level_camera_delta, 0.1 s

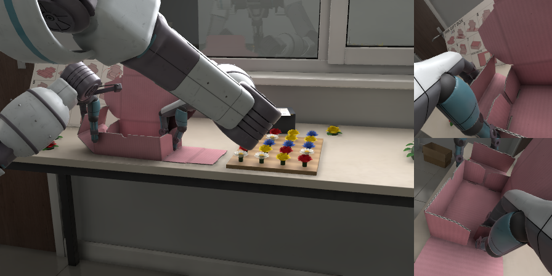R -119 426 1421, -12 98 -17, -88 -2 48, 0, tips 24 49 153, 29 66 156, 6 65 152. L -371 364 1436, -5 95 32, 32 32 -89, 106, tips 21 8 153, 30 -119 154, 6 -119 154. Base. Camera 1199, 0 28 96, 100 2 0

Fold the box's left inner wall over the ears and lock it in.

R503528498495500500500t500522492i500484494m500496500 L490510503492485498497t500496500i500499500m500499500 B500500500
